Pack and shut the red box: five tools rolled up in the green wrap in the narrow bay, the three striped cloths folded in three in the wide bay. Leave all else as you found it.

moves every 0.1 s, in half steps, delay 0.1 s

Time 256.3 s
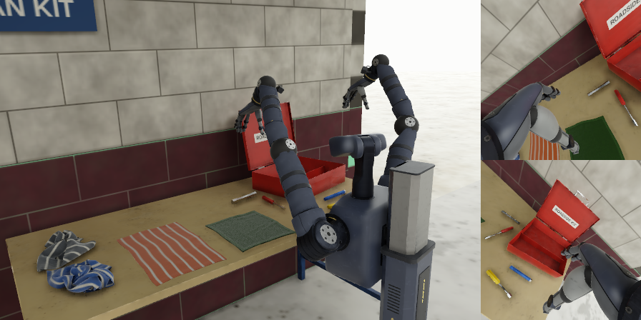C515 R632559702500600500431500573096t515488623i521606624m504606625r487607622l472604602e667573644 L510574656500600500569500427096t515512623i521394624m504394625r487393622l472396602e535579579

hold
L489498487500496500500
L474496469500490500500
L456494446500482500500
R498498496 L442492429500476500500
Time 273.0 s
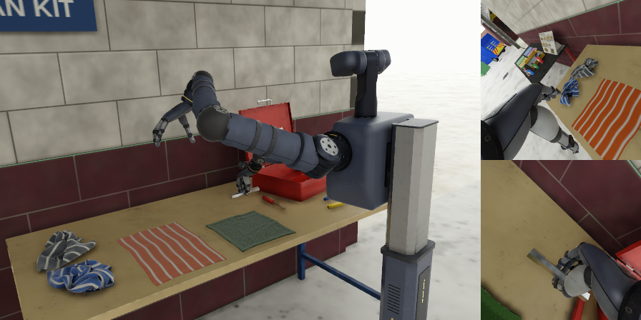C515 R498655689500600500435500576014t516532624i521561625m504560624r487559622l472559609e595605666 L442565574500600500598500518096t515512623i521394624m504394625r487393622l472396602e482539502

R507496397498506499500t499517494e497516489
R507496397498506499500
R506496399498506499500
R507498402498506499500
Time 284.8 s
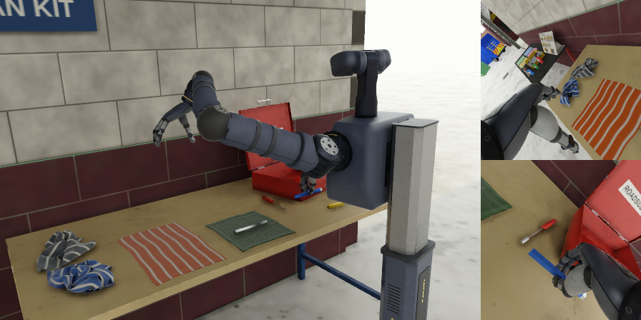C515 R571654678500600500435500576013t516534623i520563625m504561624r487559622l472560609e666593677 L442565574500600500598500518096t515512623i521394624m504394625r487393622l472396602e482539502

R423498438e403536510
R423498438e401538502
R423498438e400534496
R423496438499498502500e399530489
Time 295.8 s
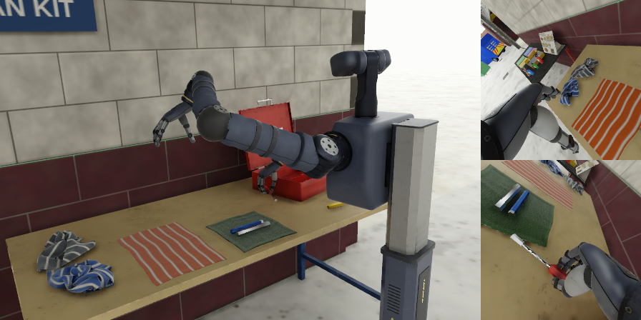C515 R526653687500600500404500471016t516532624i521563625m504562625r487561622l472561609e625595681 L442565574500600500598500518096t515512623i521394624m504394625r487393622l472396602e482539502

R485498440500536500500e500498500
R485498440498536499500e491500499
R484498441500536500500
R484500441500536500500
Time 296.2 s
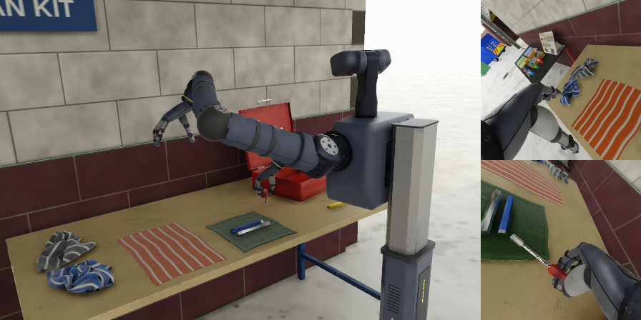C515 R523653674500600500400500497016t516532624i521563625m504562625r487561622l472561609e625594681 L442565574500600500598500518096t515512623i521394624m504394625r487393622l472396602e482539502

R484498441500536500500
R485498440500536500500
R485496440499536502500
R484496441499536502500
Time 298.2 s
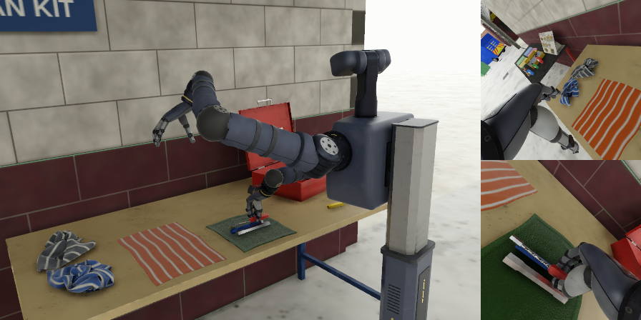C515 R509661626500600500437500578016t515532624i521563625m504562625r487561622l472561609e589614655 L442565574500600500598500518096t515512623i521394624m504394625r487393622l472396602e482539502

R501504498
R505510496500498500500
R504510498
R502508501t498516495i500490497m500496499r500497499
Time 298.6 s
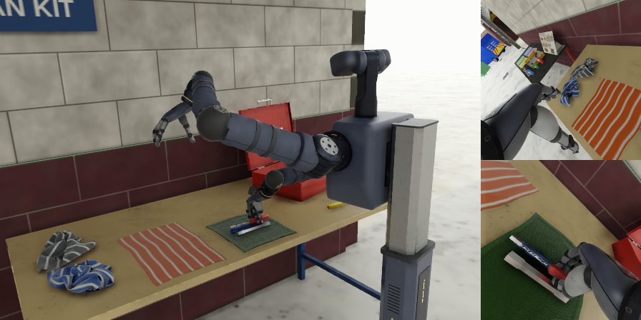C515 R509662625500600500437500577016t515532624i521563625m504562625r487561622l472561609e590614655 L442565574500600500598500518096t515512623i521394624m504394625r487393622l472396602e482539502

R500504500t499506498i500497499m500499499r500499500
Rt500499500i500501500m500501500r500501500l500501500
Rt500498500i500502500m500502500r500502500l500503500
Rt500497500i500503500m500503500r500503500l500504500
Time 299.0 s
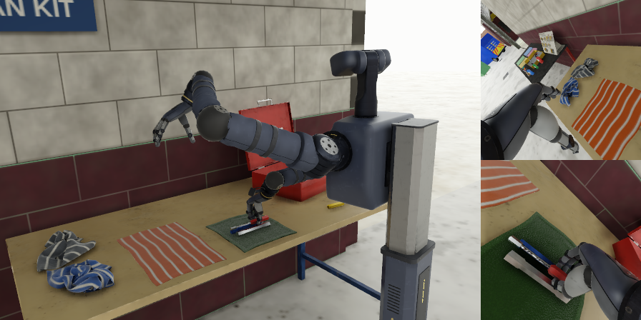C515 R509663625500600500437500577019t515530624i521564625m504564625r487562622l472562609e590615655 L442565574500600500598500518096t515512623i521394624m504394625r487393622l472396602e482539502

Ri500503500m500503500r500503500l500504500
Rt500497500i500502500r500503500l500503500
hold
Rt500498500
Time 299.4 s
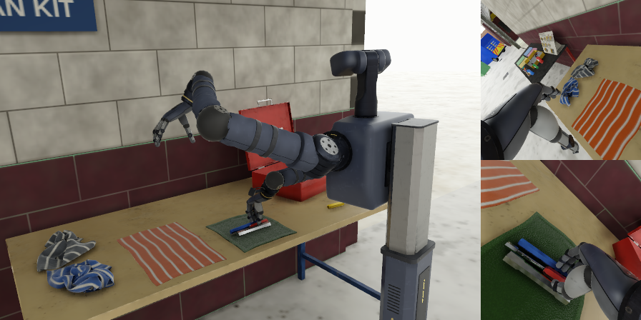C515 R509663625500600500437500577025t515527624i521567625m504567625r487566622l472566609e590615655 L442565574500600500598500518096t515512623i521394624m504394625r487393622l472396602e482539502

Rt500498500
hold
hold
Rt500501500
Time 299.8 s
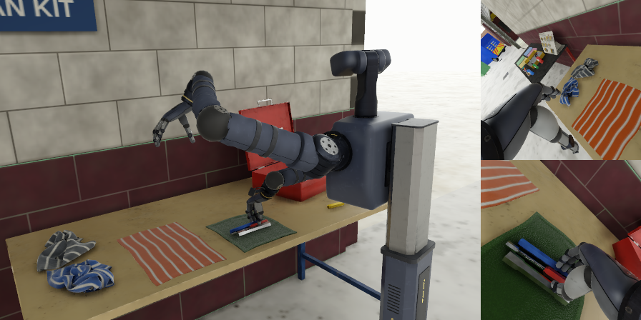C515 R509663625500600500437500577027t515525624i521567625m504567625r487566622l472567609e590615655 L442565574500600500598500518096t515512623i521394624m504394625r487393622l472396602e482539502

Rt500501500
hold
hold
R502476501t500498500i500502500m500503500r500505500l500507500e495486509
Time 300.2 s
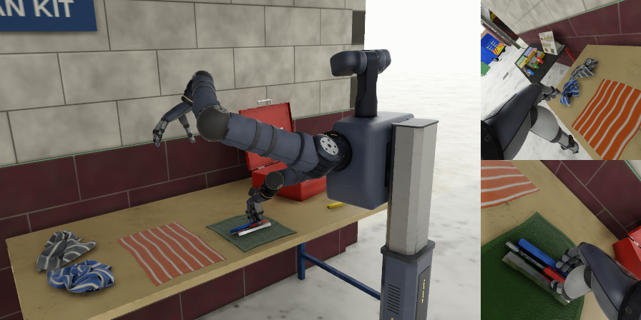C515 R509663625500600500437500577026t515526624i521567625m504567625r487566622l472567609e590615655 L442565574500600500598500518096t515512623i521394624m504394625r487393622l472396602e482539502

R507454504500502500500t500495500i500505500m500505500r500507500l500508500e495478516
R522448513t500491500i500509500m500510500r500510500l501511500e511480525
R543456526498504499500e529486533
R565474539498506499500e552494542
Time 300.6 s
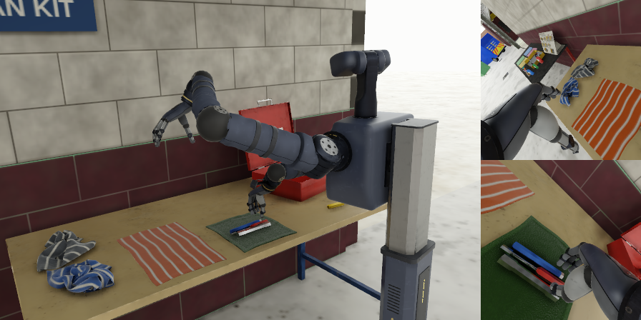C515 R512654627500600500437500578040t515519624i521575625m504575625r487575622l472577610e590611658 L442565574500600500598500518096t515512623i521394624m504394625r487393622l472396602e482539502

R580492545500506500500m500501500e569500548
R585498548500504500500
R585498548500504500500
R586500547500506500500
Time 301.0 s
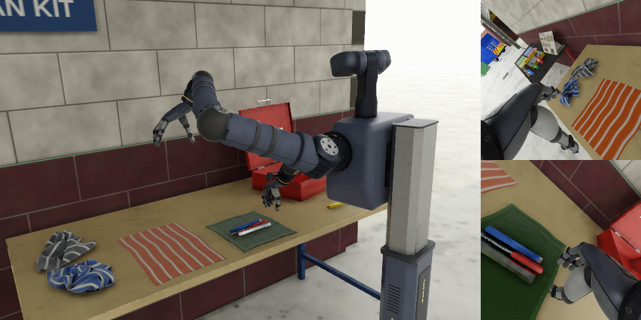C515 R530652637499600500441500580045t515517624i521577625m504577625r487577622l473579610e604611668 L442565574500600500598500518096t515512623i521394624m504394625r487393622l472396602e482540502

R586500547501506498500e588488536
R585498548501506498500e590480533
R585500548498506499500e596478527
R585500548498506499500
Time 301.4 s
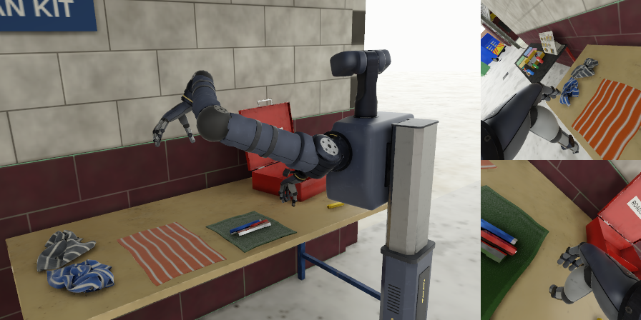C515 R548652647500600500444500583045t515517624i521577625m504577625r487577622l473579610e624609675 L442565574500600500598500518096t515512623i521394624m504394625r487393622l472396602e482539502

R585500548
R585498546500504500500
R586498547500506500500
R585498548501506498500e608454494
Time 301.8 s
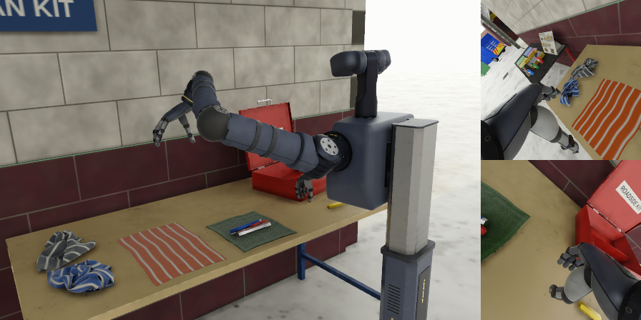C515 R567651657499600500447500585045t515517624i521577625m504577625r487577622l473579610e647603678 L442565574500600500598500518096t515512623i521394624m504394625r487393622l472396602e482539502

R585500548501506498500e605444488
R585500546500506500500
R585498546500506500500
R585500548500506500500
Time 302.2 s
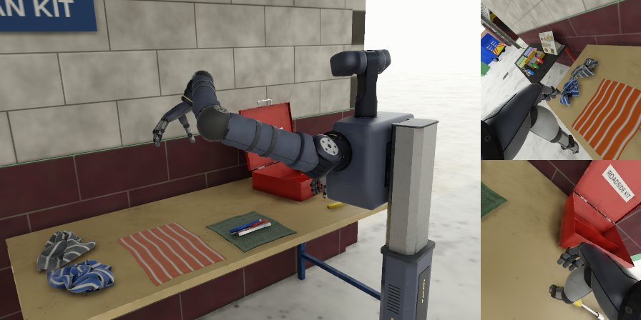C515 R586651667500600500451500587045t515517624i521577625m504577625r487577622l473579610e671592675 L442565574500600500598500518096t515512623i521394624m504394625r487393622l472396602e482539502

R582506546
R568524538500504500500
R554546527
R535562519
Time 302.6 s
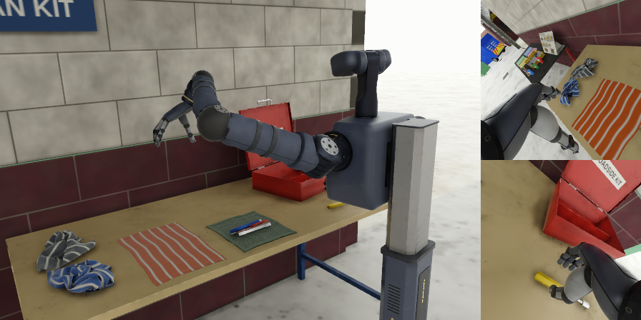C515 R602655676500600500454500589045t515517624i521577625m504577625r487577622l473579610e689579666 L442565574500600500598500518096t515512623i521394624m504394625r487393622l472396602e482539502

R523566512
R515556506
R510538503
R503518502
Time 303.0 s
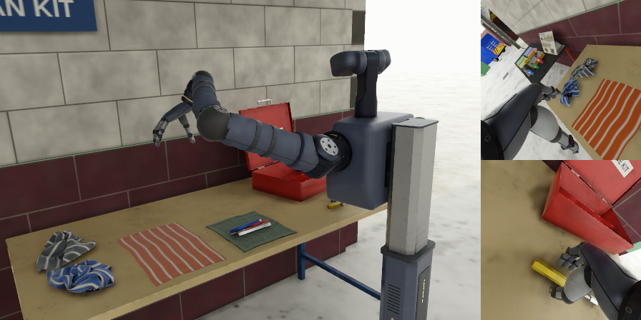C515 R607668679500600500454500589045t515517624i521577625m504577625r487577622l473579610e690580665 L442565574500600500598500518096t515512623i521394624m504394625r487393622l472396602e482539502

R500506500
hold
hold
Rt500504500i500496500m500496500r500495499l500498500
Rt500512500i500488500m500488500r500487499l500490500
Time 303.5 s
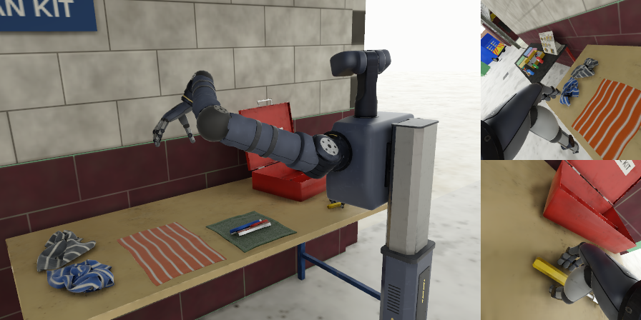C515 R608669679500600500454500589045t515517624i521577625m504577625r487577622l473579610e689581666 L442565574500600500598500518096t515512623i521394624m504394625r487393622l472396602e482539502

Ri500488500m500488500r500488500
Rt500510500i500488500m500488500r500488500l500490500
Rt500508500i500495500m500495500r500495500l500493500
Rt500502500m500495500r500496500l500494500
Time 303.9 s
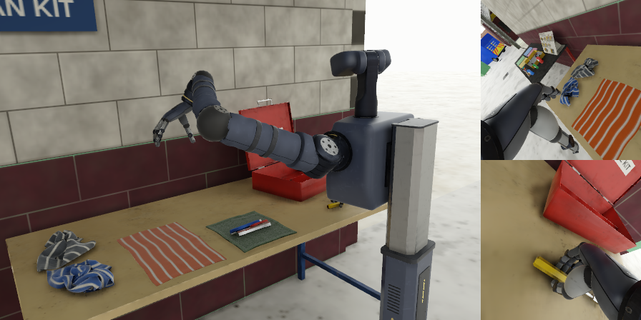C515 R608669679500600500454500589021t515528624i521564626m504564625r487564622l473569610e689581666 L442565574500600500598500518096t515512623i521394624m504394625r487393622l472396602e482539502

Rt501508497i500495498m500498499l500493499
Rt502520493i499488496m500495497r501497499
Rt503528489i499485494m501494496r501496499l500497500
Ri499485494m501493497
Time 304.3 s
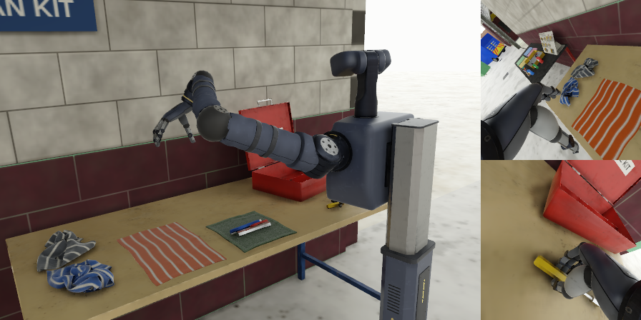C515 R608669679500600500454500589017t516530624i521562625m504562625r487561622l472560609e689581666 L442565574500600500598500518096t515512623i521394624m504394625r487393622l472396602e482539502

Rt502528489i499483494m501492497r500496499l500498500
Ri499482494
Rt501527489m500492497r500496498
Rt501526490i500483494
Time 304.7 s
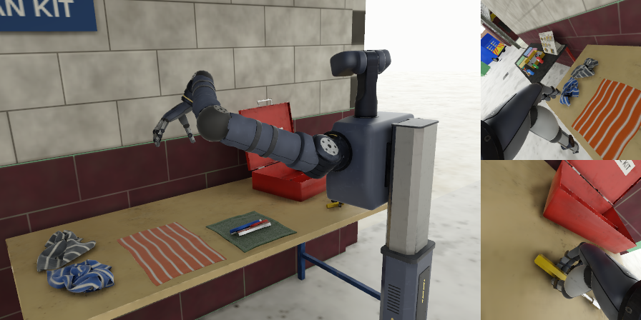C515 R608669679500600500454500589016t516531624i520562625m504561625r487560622l472558609e689581666 L442565574500600500598500518096t515512623i521394624m504394625r487393622l472396602e482539502

Rt500524491m500493498r501497499
Rt500523492i500485495m500494498r501498499
Rt500521492i499486495
R500496500t499519494i499487496m500495498r500498499
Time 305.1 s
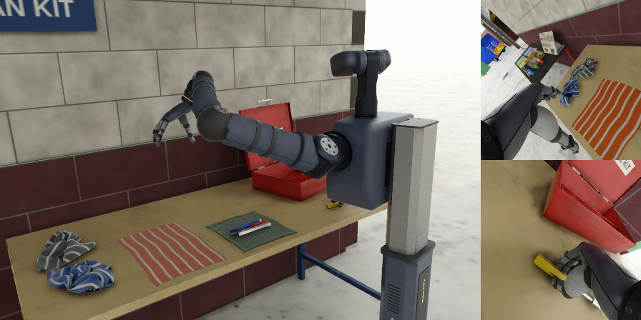C515 R607669679500600500454500589016t516531624i521562626m504561625r488560622l472558609e689581666 L442565574500600500598500518096t515512623i521394624m504394625r487393622l472396602e482539502

R497474498t499518494i499488496
R490450497t499517494
R482434492
R470432484500498500500
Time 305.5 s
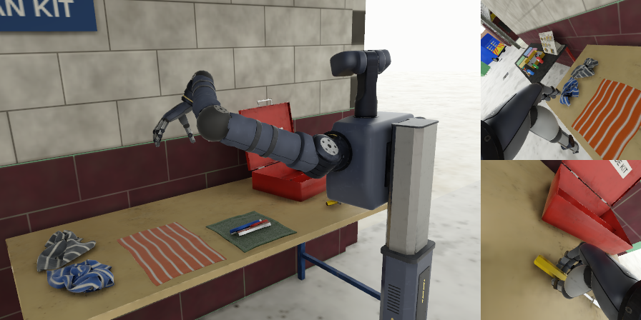C515 R607664679500600500454500589016t516530624i521562626m504561625r487560621l472558609e690579665 L442565574500600500598500518096t515512623i521394624m504394625r487393622l472396602e482539502

R451452473t500519494
R430478461500496500500
R418492454500494500500t500520494i500487496e421560544
R416496453e407560543
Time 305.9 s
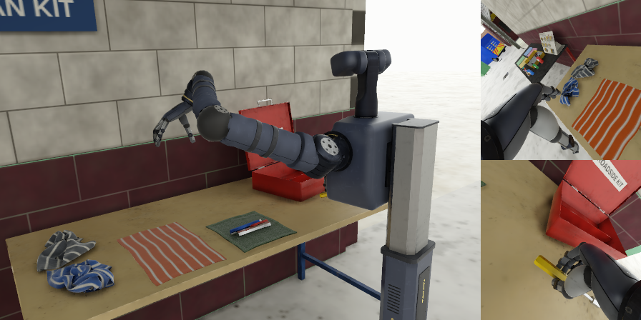C515 R596653673500600500453500588016t516530624i521562626m504561625r487560621l472558609e685584669 L442565574500600500598500518096t515512623i521394624m504394625r487393622l472396602e482539502

R416496450500496500500e398560535
R416498450500496500500
R416498450500496500500t499519494i499489496
R416498450500494500500
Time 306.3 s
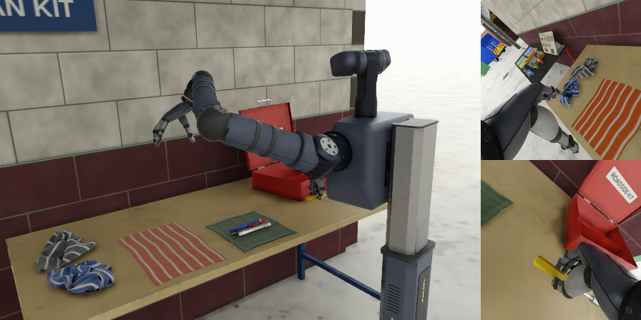C515 R578653662500600500450500587016t515530624i522561626m504561625r487560621l472558609e663597677 L442565574500600500598500518096t515512623i521394624m504394625r487393622l472396602e482539502

R416498450500494500500t499517494r500498500e390540502
R415496452500496500500i499490496e388532496
R416496450500496500500e392528489
R417498451500496500500t501519494i500490497r501497499e397524481
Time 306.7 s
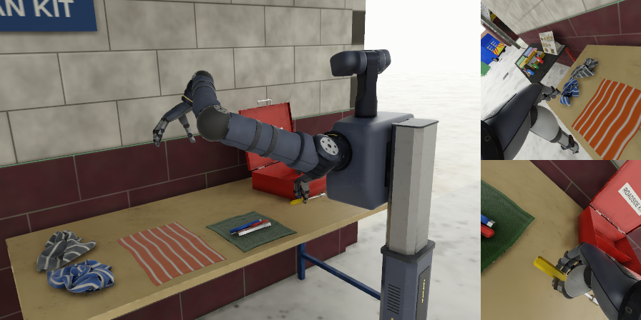C515 R559652652500600500447500585017t515529624i521561625m504561625r487561622l472558609e639606677 L442565574500600500598500518096t515512623i521394624m504394625r487393622l472396602e482539502

R417498451500496500500t501521493i500488497r501496499e400520476
R417498451500496500500t501522492i500487496m501494497e403516471
R416496450501494503500e408510466
R416496450501494503500t501521493i499488496m500495498e413506462
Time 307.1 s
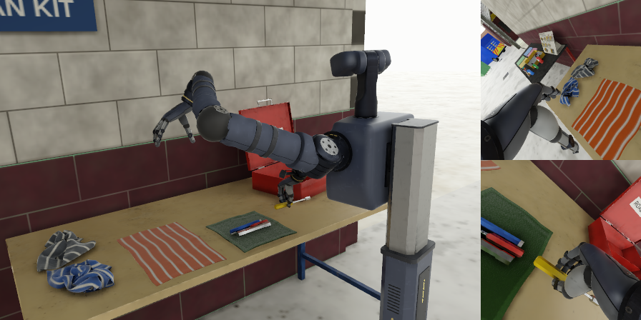C515 R541652641501600500444500583016t515530624i522561626m504561625r487560622l472558609e616611672 L442565574500600500598500518096t515512623i521394624m504394625r487393622l472396602e482539502

R417496451500496500500t500520493i499489496e416502457
R417496451500496500500e418500454
R416496450499496502500t500519494e424496452
R417498451499496502500e428494448
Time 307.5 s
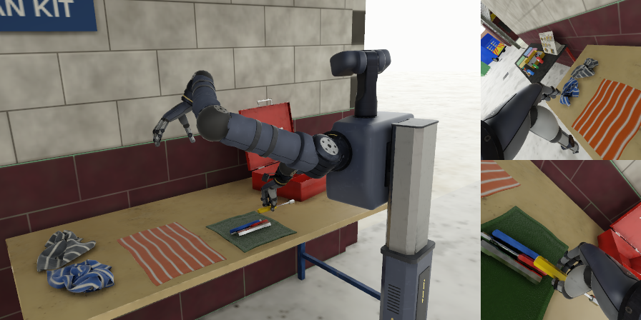C515 R522651630501600500441500581016t515530624i522561626m504561625r487560622l472558609e597611663 L442565574500600500598500518096t515512623i521394624m504394625r487393622l472396602e482539502

R418500454502496501500e432492446
R423506454502496501500i499490496e436480451
R438520463499496502500e448476462
R454532475e467488469
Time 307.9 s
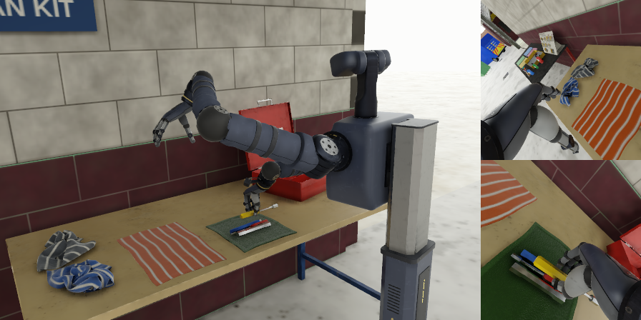C515 R504652620501600500439500579017t515530624i521561625m504561625r487560622l472558609e582609652 L442565574500600500598500518096t515512623i521394624m504394625r487393622l472396602e482539502

R470536487
R484530493t501521493i499488496
R495518497
hold
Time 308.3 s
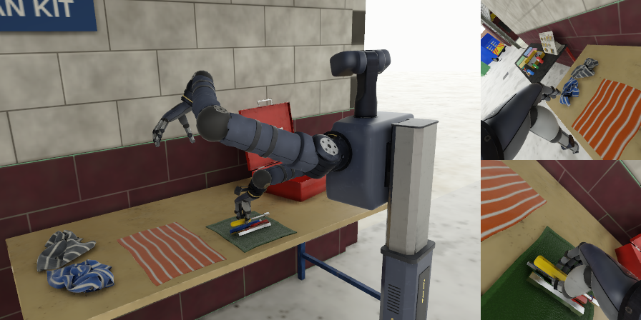C515 R497659616500600500438500578016t515530624i521561625m504561625r487560622l472558609e577608646 L442565574500600500598500518096t515512623i521394624m504394625r487393622l472396602e482539502

hold
hold
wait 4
R501506498
R501512498500502500500
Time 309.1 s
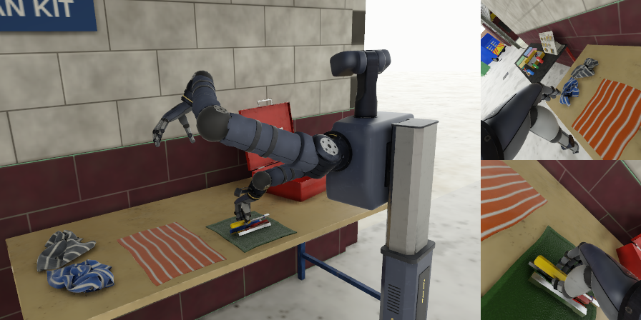C515 R496660616500600500438500578016t515530624i521561625m504561625r487560622l472558609e577609646 L442565574500600500598500518096t515512623i521394624m504394625r487393622l472396602e482539502

R501512498
R500508500t500516495i500491497m501496498
R500504500t500505499i500497500m500499500r500499500
Rt500499500i500501500m500501500r500501500l500501500
